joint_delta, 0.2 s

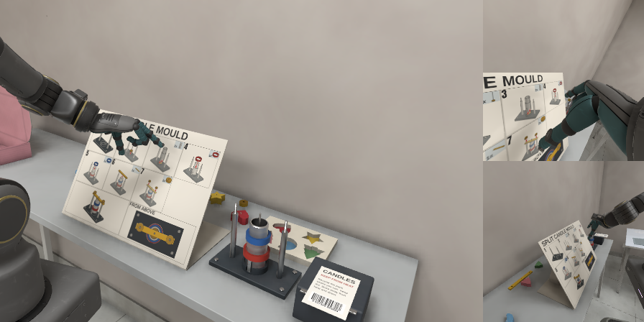R joints 0 -15 19 139 114 -63 -33, 399 -55 1042, 49 -23 -84, 8 -95 31, 60, tips 13 -11 103, 13 88 104, 5 37 63. Torso joints 526. Base. Camera -262 -448 1313, 91 22 -36, 26 -96 7

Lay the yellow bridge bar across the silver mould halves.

R500500500500500500500501t500500500i500501499m501500500 B518560500
